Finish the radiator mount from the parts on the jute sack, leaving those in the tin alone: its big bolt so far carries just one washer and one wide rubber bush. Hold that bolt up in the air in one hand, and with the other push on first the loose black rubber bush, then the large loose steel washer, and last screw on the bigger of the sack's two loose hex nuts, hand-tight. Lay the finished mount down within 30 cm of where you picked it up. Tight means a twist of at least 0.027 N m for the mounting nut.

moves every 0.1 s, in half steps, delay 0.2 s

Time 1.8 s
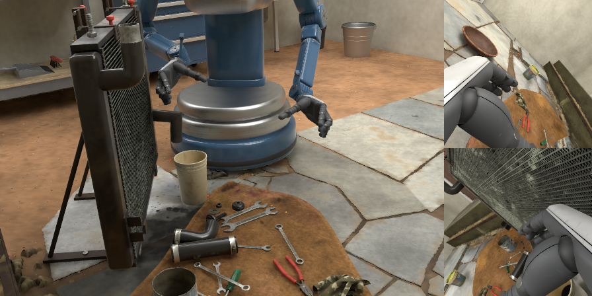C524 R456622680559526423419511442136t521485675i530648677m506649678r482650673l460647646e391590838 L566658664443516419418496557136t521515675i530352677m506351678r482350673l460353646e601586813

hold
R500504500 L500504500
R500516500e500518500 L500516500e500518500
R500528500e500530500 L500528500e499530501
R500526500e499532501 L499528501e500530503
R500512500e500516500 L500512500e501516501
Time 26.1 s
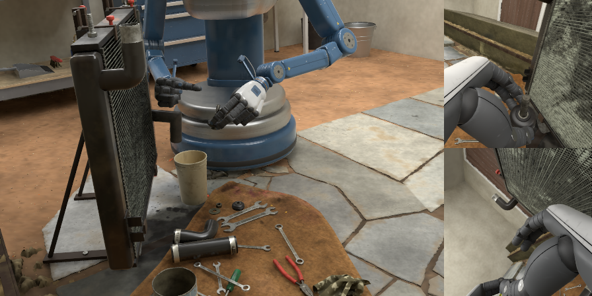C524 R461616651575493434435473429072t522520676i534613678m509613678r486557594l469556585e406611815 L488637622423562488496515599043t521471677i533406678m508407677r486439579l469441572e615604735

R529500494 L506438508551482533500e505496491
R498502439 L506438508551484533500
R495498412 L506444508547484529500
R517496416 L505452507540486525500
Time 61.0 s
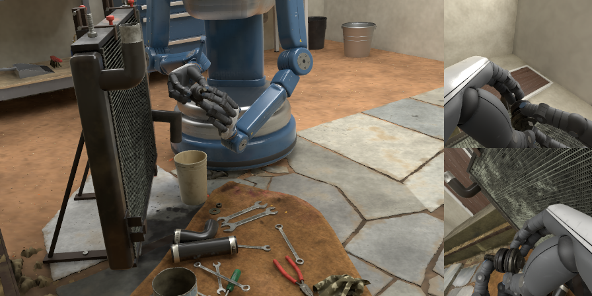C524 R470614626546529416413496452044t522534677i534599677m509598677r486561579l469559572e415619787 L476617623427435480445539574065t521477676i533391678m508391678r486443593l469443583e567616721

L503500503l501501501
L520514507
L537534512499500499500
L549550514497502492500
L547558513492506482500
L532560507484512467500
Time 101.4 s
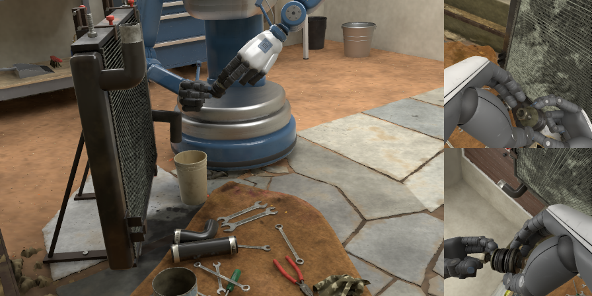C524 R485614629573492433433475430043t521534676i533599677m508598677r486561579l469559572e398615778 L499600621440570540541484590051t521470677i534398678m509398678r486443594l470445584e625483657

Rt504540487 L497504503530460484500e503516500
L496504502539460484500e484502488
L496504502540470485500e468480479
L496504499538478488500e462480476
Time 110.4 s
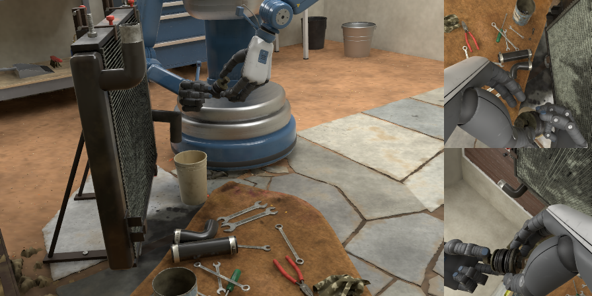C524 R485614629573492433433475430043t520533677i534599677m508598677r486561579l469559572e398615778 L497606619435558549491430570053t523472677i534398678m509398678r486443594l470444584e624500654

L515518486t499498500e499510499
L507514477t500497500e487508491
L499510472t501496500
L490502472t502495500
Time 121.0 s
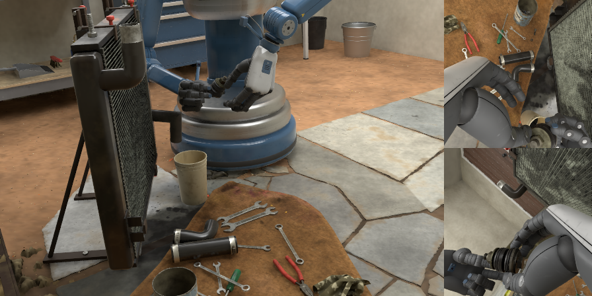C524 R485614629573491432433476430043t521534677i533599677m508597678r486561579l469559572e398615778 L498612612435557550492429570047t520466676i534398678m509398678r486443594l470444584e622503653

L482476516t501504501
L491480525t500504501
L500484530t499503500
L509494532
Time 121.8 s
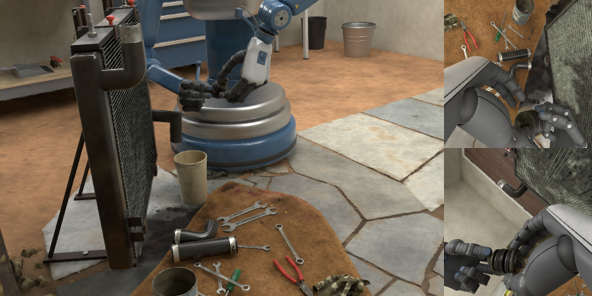C524 R485614629573492433433475430043t519534676i533599677m508598678r486561579l469559572e398615778 L496607619435557549491429570052t523471677i534398678m509398678r486443594l470444584e623499654

Re500502497 L516518488t498497500e500514500
L509516478t499496499
L499510472t501495499
L487498472
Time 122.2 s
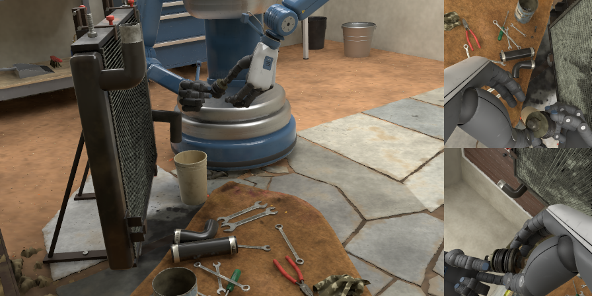C524 R485614628573492432433475430043t521534677i533599677m508598678r486561579l469559572e398614778 L500612618435557550491429570054t519472677i534398678m509398678r486443594l470444584e625501655

L482492475
L475484483t505499500
L471476493499498499500t505501501
L472466501493496496500t504503501
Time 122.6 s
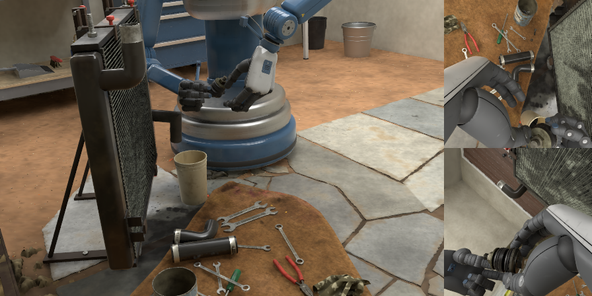C524 R485614629573491432433475430043t521534677i533599677m508597678r486561579l469559572e398615778 L497611612435557550492429570047t520466676i534398678m509398678r486443594l470444584e621503652

L475458510487492491500e485464492
L486458528484490488500t500504501e504470504
L498462544482490490500t498502500e516474512
L517474550484492491500
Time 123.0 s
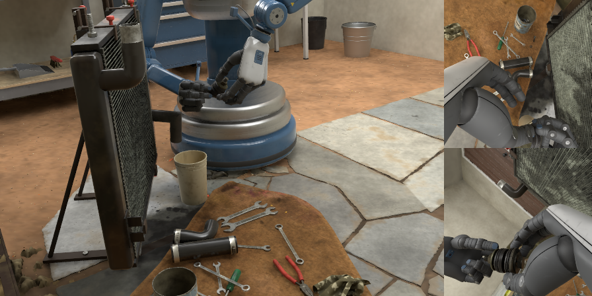C524 R485614629573492433433475430043t521534677i533599677m508598678r486561579l469559572e397615778 L493605612435563543486434574049t524468677i534398678m509398678r486443594l470444584e619498651

L527486548491488489500
L522498533522462479500
L506498514554436470500e436474461
L496498504569426465500e408472447
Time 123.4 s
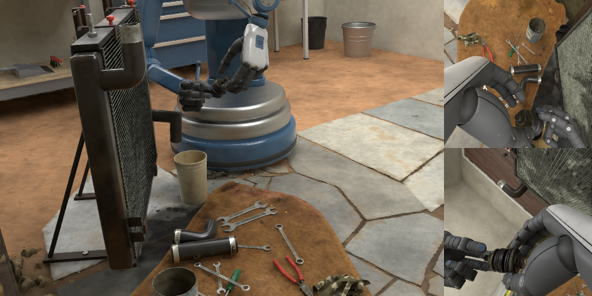C524 R485614629573492433433475430043t521534677i533599677m508598678r486561579l469559572e397615778 L497601622437571530466439572051t522470677i534398678m509398678r486443594l470444584e623493654

L496498502570424464500
L497498503572424465500e413498456
L497498503572424465500
L496496502572424465500
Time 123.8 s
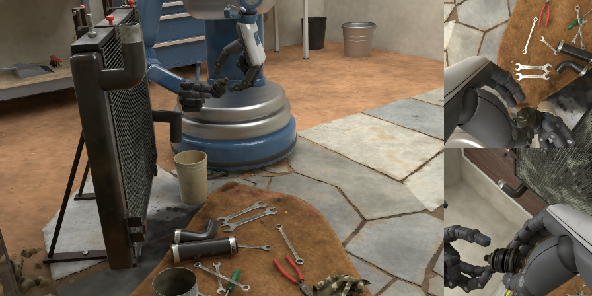C524 R485614629573492433433475430043t521534677i533599677m508598678r486561579l469559572e397614777 L498601622437572529429432514051t522470677i534398678m509398678r486443594l470444584e610489647

L494496503568428470500
L493496502543456482500
L496498502518486495500
hold
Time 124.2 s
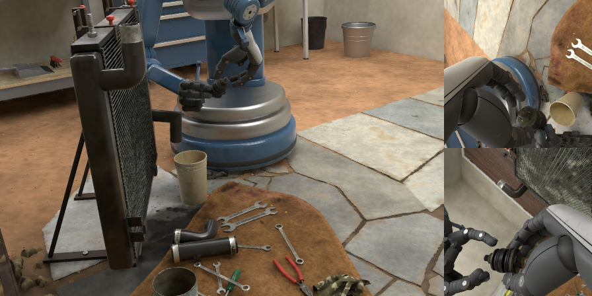C524 R485614629573492433433475430043t521534677i533599677m508598678r486561579l469559572e398615778 L497601622438573530427462443051t522470677i534398678m509398678r486443594l470444584e595494640

hold
L497504503499500501500t500498500i500502500m500501500
L496508504497498500500t500495500i500505500m500505500
L496506504
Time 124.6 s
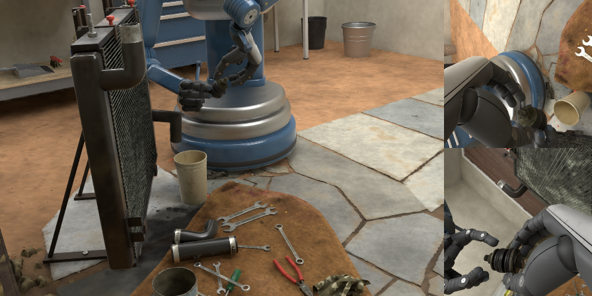C524 R485614629573492433433475430043t521534677i533599677m508598678r486561579l469559572e398615778 L497601622438572531428463442051t522470677i534398678m509398678r486443594l470444584e595495640

Lt500496500i500505500m500505500
Lt500496500i500505500m500505500
hold
Lt499500500i499500500m501500500
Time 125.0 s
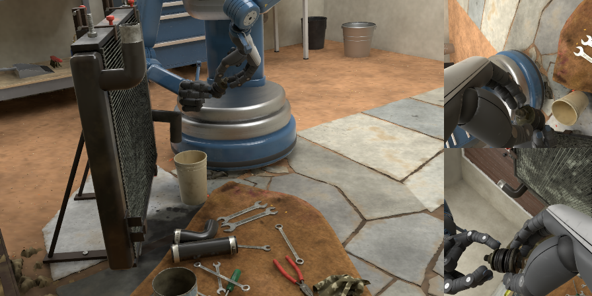C524 R485614629573492433433475430043t521534677i533599677m508598678r486561579l469559572e398615778 L496603622438572530428462442038t522464677i534404678m509404678r486443594l470444584e595496640

Lt500496499i500502499m500502499r500500498l500500499
Lt500498500i500503500m500503500r499500500l500500501
Lt500496500i500504500m500504500
Lt500497501i500503501m500504501r500500501l500500501
Lt500496500i500504500m500504500
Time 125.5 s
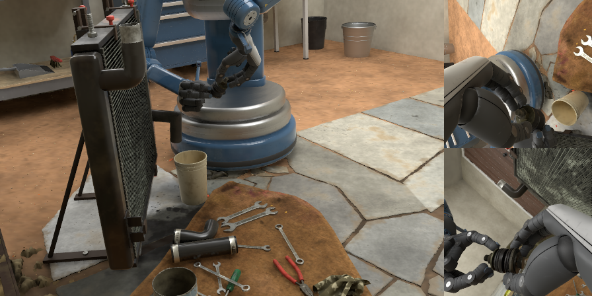C524 R485614629573492433433475430043t521534677i533599677m508598678r486561579l469559572e398615778 L497603622437572530428462442031t522460676i534408678m509408678r486443594l470445584e595496640

Lt500496500i500505500m500505500
Lt499495500i500506500m500505500
Lt499496500i500505500m500505500
Lt500495500i500505500m500505500
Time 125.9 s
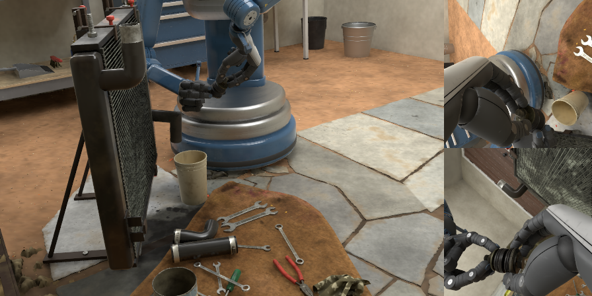C524 R485614629573492433433475430043t521534677i533599677m508598678r486561579l469559572e398615778 L497603622437572530428462442021t522456677i533413678m509414678r486443594l469445585e595496640

Lt500498499i500502499m500501499
Lt501494499i499503499m500502499r500500498l501500498
Lt501491497i499504498m500503498r500500496l501499496
Lt501490497i499505498m500504498r500500496
Lt501489497i499507498m500505498r500500496l501499496
Lr500500496l501499496
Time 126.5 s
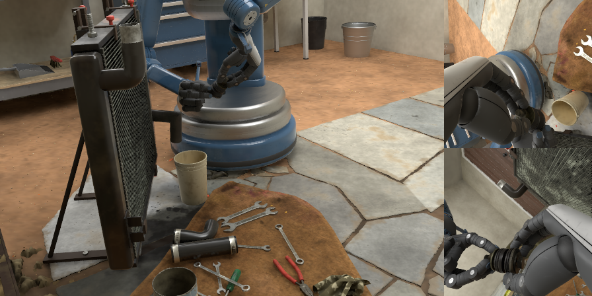C524 R485614629573492433433475430043t521534677i533599677m508598678r486561579l469559572e398615778 L497603622437572530428462442016t521453677i534416678m509416678r486443592l470444583e595496640

Lr500500496
Lr500499496l500499497
L500498500496506502500r500499496l500500497
L500498500472530513500e512484505
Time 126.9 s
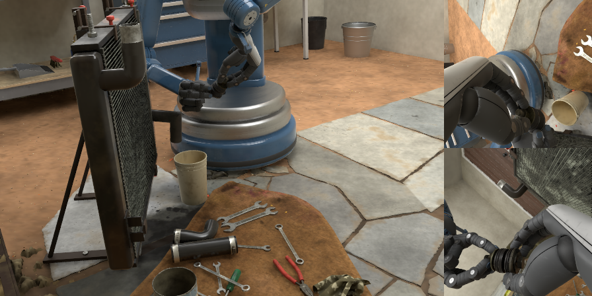C524 R485614629573492433433475430043t521534677i533599677m508598678r486561579l469559572e398615778 L496603622437572530428462442015t522453676i534416678m509417678r486443587l470443578e595496640

L500498503449556524500r499499496l500499497
L502496504438570530500e544468520
L500496503436572529500
L500496503435572530500t498490497r500498498l500499498
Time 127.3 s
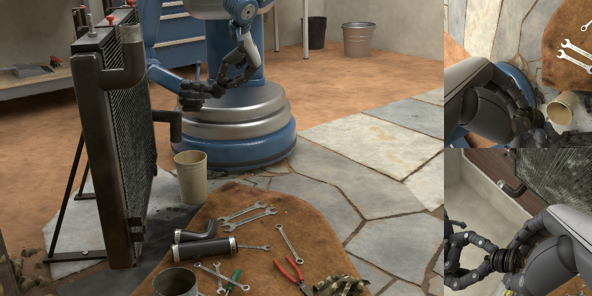C524 R485614629573492433433475430043t521534677i533599677m508598678r486561579l469559572e398614778 L496603622437572530423446467015t522453676i534416678m509417678r486442583l470442575e598492641

L500496503435572530500
L500496503435572530500t494491497r500498499e571510537
L500496503435572530500
L500496503434570532500e575530546
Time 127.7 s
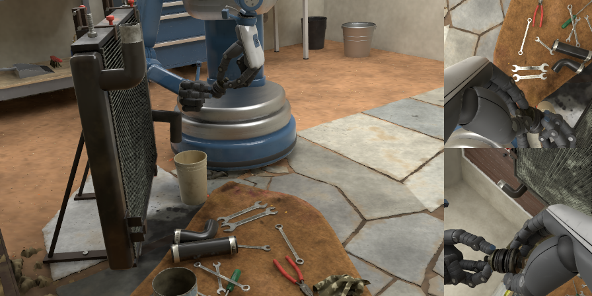C524 R485614629573492432433475430043t520534676i533599677m508598678r486561579l469559572e398615778 L497603623438572531439430538013t526452676i534418678m509417678r486440580l469441572e612489648

L500498503435570533500t490491497i499505498
L500496503435572533500
L500498503435572533500t495491497m500501500r499499499
L500498500437570534500
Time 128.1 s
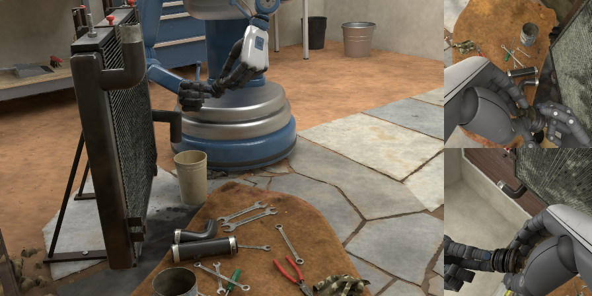C524 R485614628573492432433475431043t520534677i533599677m508598678r486561579l469559572e398615778 L496603623439572531489453588013t523452676i534416678m509419677r486440580l469440572e627494657

L501498501437570534500t502491498
R501498501500498500500 L501498501437572534500
L501498501437572534500
L500500500438572536500e487568494
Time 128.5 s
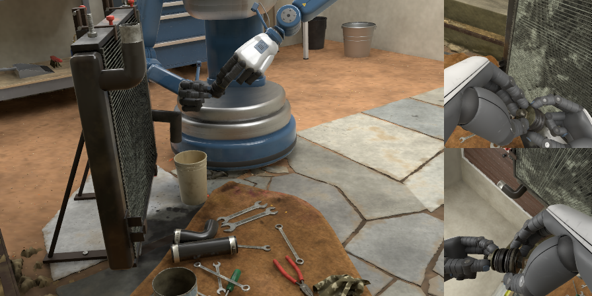C524 R485614629573491432433475430043t520534677i533599677m508598678r486561579l469559572e398615778 L496603623439573531546501589013t520452676i534416678m508419677r485439579l469440572e636504664

L500500500439572534500
L499500501439572534500
R500496500 L497498500438572533500
L497498500439574531500
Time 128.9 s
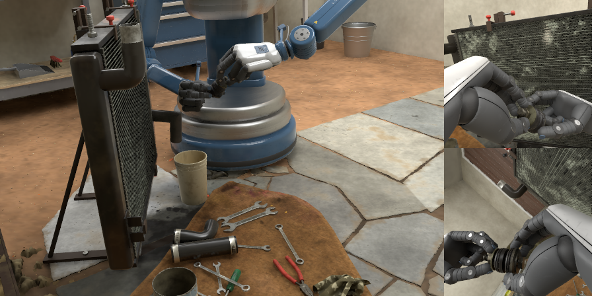C524 R485614629573491433433475430043t520534676i533599677m508598678r486561579l469559572e397615778 L497603623438573529578553532013t520452676i534416678m508420677r485439579l469440572e632517661

Rt508540487m500482493 L497498500443570527500
L496500502465544517500
L496498502489518506500
Lt496491497i498509497m501498500
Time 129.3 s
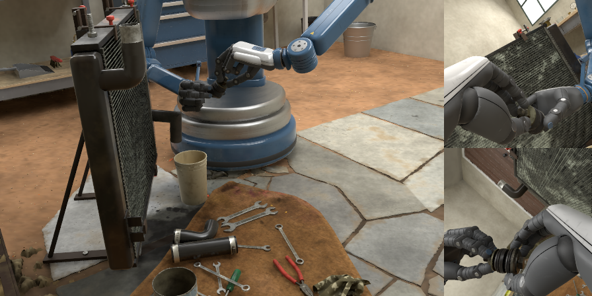C524 R485614629573492433433475430043t518534676i533598677m508598678r486561579l469559572e397615778 L497603623437572529567569472013t523452676i534415678m508420677r485439579l469440572e622522655

hold
L496500502497504500500
L496500502474530511500
Rt509541487 L496498502450558522500e429504460
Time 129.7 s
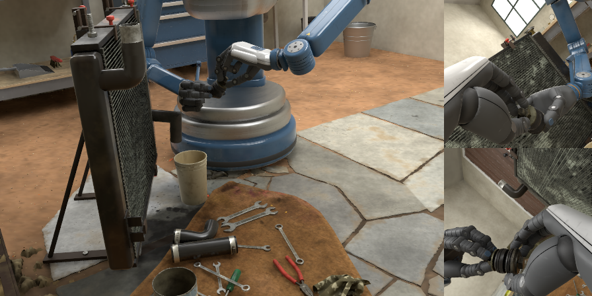C524 R485614629574492433433475430043t519534676i533598677m508598678r486561579l469559572e397614778 L497603623437572530562569463013t520452676i534415678m509420676r485439579l469440572e619523653

L493498502439572529500t503492498i499506499m500502500
L494498500441570527500
L494500500463546515500t501495499i500504499m500501500r500500502l501501502
Lr500501503l501501503
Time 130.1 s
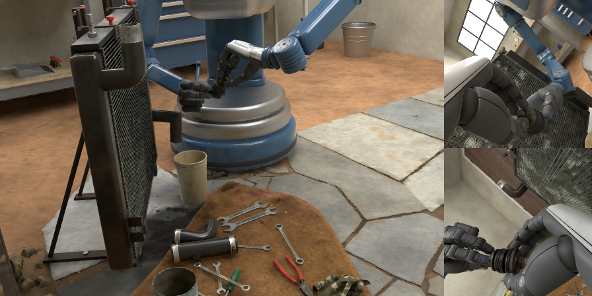C524 R485614629574492433433475430043t519534676i533599677m508598678r486561579l469559572e397614777 L497602623436571529532559426012t519451676i533417678m509419677r485439579l469440572e609523647

hold
L494502503501500499500i499504499r500501503l501501503
R501494499 L496500502t498497499i499503499r500501501l501501501
Rt510541487 Lt500499500i500501500r500500499l500500499e491496495
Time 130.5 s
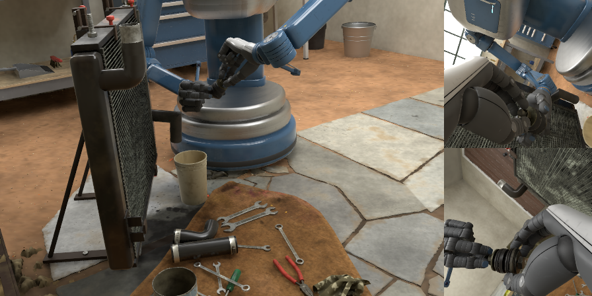C524 R485615629574492433433475430043t520534676i533599677m508598678r486561579l469559572e397614778 L497602623437572530512547412012t522451676i534417678m509419677r486440582l469441574e604522645

L499496501t500501500i500499500
L500492500m500499500l500499499
R500492500 L501490499500500497500t500501500i500499500m500498500
L494492497499508486500i500498500
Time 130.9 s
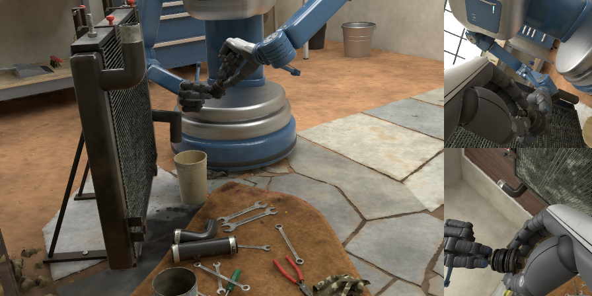C524 R485615629574492433433475430043t521534677i533599677m508597677r486561579l469559572e397615778 L497602623437572530512547413013t522452676i534417678m509420677r486440582l469442574e603521644

L483492498500516473500t500503500i500496500m500496500
Rt505541486 L472492499499524462500t500507500i500492500m500490501r500501503l500501502
L466494499499528456500t499512500i500490500m500486501
L463494499499530453500t499515500i500489500m500487501r501504505l501503505
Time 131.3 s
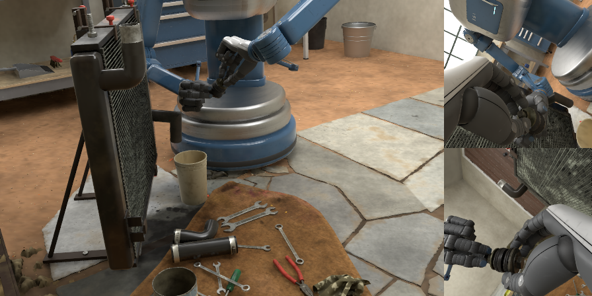C524 R485614629574492433433475430043t524534677i533599677m508597677r486561579l469559572e397615778 L496601622450579535511546412019t522455676i534414678m509416677r486440582l469441574e593516639

L466496499498530452500t499512500i500489500m500489500r500503505l501501504
L469496499496526456500t500510500i500489500m500490500r500503505
L473496500497520465500t500507500i500490500m500491500r500500503l501500502
L485496502497512479500t500503500r500500503l501500502
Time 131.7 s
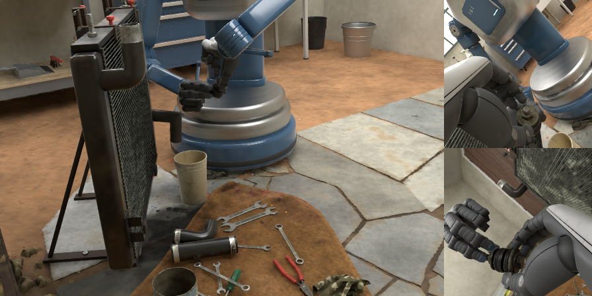C524 R485614629574492433433475430043t523534677i533599677m508597677r486561579l469559572e398615778 L492602622486590542506543410050t521471676i534400678m509400678r486444588l469444579e567511634

Rt504541487 Lr500499502l500500502
Lm500499500r500499502l500500502
L499496501r500499502l500500502
Ll501500502
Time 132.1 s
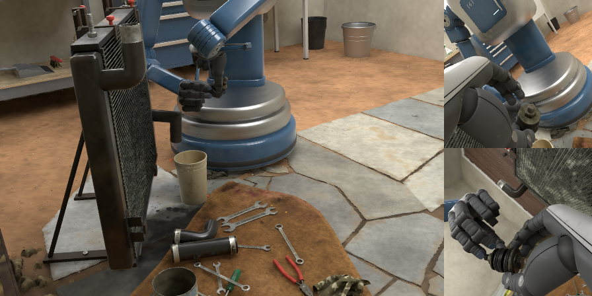C524 R485614629574492433433475430043t523534677i533599677m508597677r486561579l469559572e397615778 L490602622501591541505541409062t521475676i534392678m509392678r486444592l469444582e559510633

hold
L499506504t500497500i499503500m500503500l501501501
L499516510501502499500t501496500i499502500m500502500r500499500
L499526513501502496500t500499500i500501500m500501500e477518501
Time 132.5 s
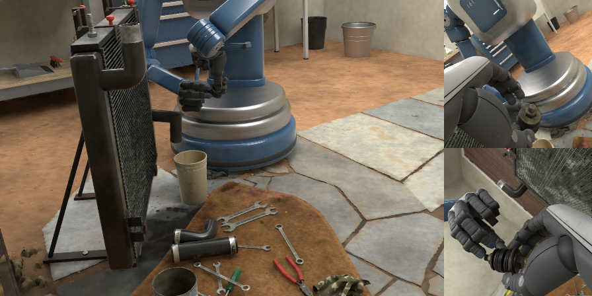C524 R485614629574492433433475430043t522534677i533599677m508597677r486561579l469559572e397615778 L490601622501591541505541409062t521475676i534392678m509392678r486443593l470444584e559510633

Rt504541487i497478494 L499528513t500499500i500501500m500501500e480516501
L499520510t500496500i500503500m500502500r500500499l500500499
L500508506500500500500t500499500i500501500m500501500r499500500l500500501
Ll500500501
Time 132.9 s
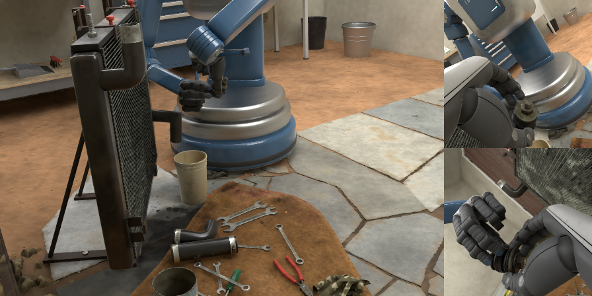C524 R485614629574492433433475430043t522534677i533599677m508597677r486561579l469559572e397614778 L490607624503591542505542409058t521473676i534394678m509394678r486443593l470445584e556512633

Lt500502500r500500501
hold
L501498501t500497500i500504500m500503500
Lt500495500i500505500m500505500
Li500505500
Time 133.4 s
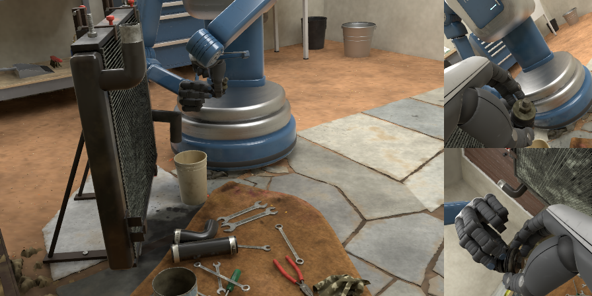C524 R485614629574492433433475430043t522534677i533599677m508597677r486561579l469559572e397614778 L490608625503591542505542409055t521472677i534396678m509396678r486443594l470445585e556513634

Rt503541487 Lt500496500i500505500m500505500
Lt500496500i500505500m500499500
Lt500501500i500505500m500499500
Lt501486497i499506498m500508497r500500498l500500498
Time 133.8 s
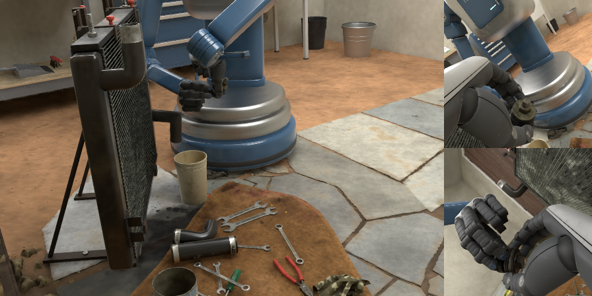C524 R485614629574492433433475430043t521534677i533599677m508597677r486561579l469559572e397614778 L490608625503591542505542409046t521467677i534401678m509400678r486443594l470445585e556513634

Lt502470492i498514496m499516495r500500496l501500496
Lt504457486i497520494m499521493r500500496
Lt504459486r500500496l501499496
Lt504459486i498522494m500521493r500500496l501499496
